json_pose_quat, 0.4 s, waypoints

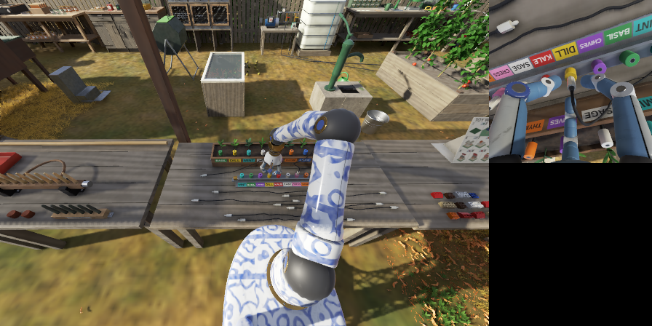R 548 4 100, 1 0 -100, 74 68 1, 32, tips 0 -23 147, 21 13 146, -21 12 146. Base. Head 0 51. Camera 16 151 826, 63 0 -78, 0 -100 0
{"arm": {"position": [0.548, 0.004, 0.100], "rotation": [0.002, 0.403, 0.915, 0.002], "gripper": 0.032, "thumb": [0.000, -0.023, 0.147], "index": [0.021, 0.013, 0.146], "middle": [-0.021, 0.012, 0.146]}, "base": [0.000, 0.000, 0.000], "head": [-0.005, 0.893]}

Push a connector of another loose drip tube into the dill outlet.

{"arm": {"gripper": 0.018, "thumb": [0.000, -0.015, 0.147], "index": [0.015, 0.009, 0.147], "middle": [-0.015, 0.009, 0.146]}, "head": [-0.004, 0.893]}
